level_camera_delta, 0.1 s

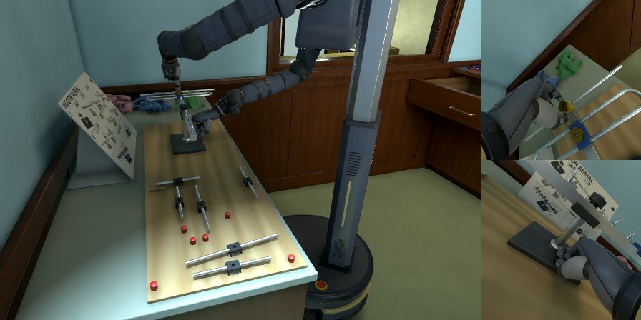R -178 508 1151, -34 93 -12, -90 -36 -25, 0, tips 34 67 98, 20 42 63, 5 40 64, -10 37 58, -22 37 54. L -267 345 1327, 1 100 -1, 16 -1 -99, 12, tips 15 -28 124, 16 -67 126, 6 -44 64, -9 -41 57, -22 -40 52. Base. Camera 1298, 0 46 89, 100 1 0

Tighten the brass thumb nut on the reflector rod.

R503515504502500499500t498490508i500499501m500500500r500500500l500500501 L499501501500462500506t500505500i500496500m500500504r500500503l501501502 B500500500
